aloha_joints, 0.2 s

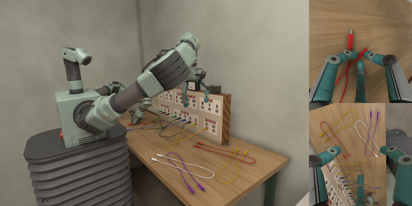R joints 138 51 -111 95 164 -132 -49, 448 -337 1150, 5 -5 -100, -74 67 -7, 95, tips 0 -56 147, 48 28 146, -48 28 146. L joints 97 39 -121 88 -139 127 120, 472 399 840, -29 56 -78, -35 69 63, 18, tips 0 17 147, 15 -8 146, -15 -9 147. Torso joints 301. Base. Camera -70 -883 1330, 49 84 -24, 85 -52 -6
[1.687, 0.684, -2.105, 1.538, -2.424, 2.208, 2.091, 0.13, 0.000, 0.017, 0.147, 0.015, -0.008, 0.146, -0.015, -0.009, 0.147, 2.400, 0.893, -1.936, 1.655, 2.866, -2.298, -0.851, 0.67, 0.000, -0.056, 0.147, 0.048, 0.028, 0.146, -0.048, 0.028, 0.146, 0.301, 0.000, 0.000, 0.000]

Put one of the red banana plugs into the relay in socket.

[1.658, 0.681, -2.098, 1.521, -2.428, 2.188, 2.101, 0.13, 0.000, 0.017, 0.147, 0.015, -0.009, 0.147, -0.015, -0.008, 0.147, 2.399, 0.892, -1.936, 1.654, 2.866, -2.298, -0.851, 0.67, 0.000, -0.056, 0.146, 0.049, 0.028, 0.146, -0.048, 0.028, 0.146, 0.301, 0.000, 0.000, 0.000]
